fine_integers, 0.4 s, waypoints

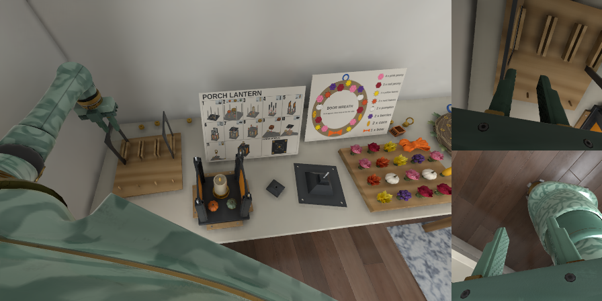R 123 -313 160, 1 -1 -100, -99 12 -1, 48. L 361 605 209, 0 -2 -100, 55 -84 1, 27. Base. Head 24 55. Camera 92 29 753, 52 23 -82, 40 -92 0
12276,-31272,15973,-20783,23518,-167,4816,36131,60523,20947,29947,8964,-35,2747,0,0,0,4127,9644

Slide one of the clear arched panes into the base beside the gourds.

12325,-31229,15970,-20787,23523,-164,4816,36809,64518,20784,30020,9082,85,3046,-6,16,-13,4133,9625
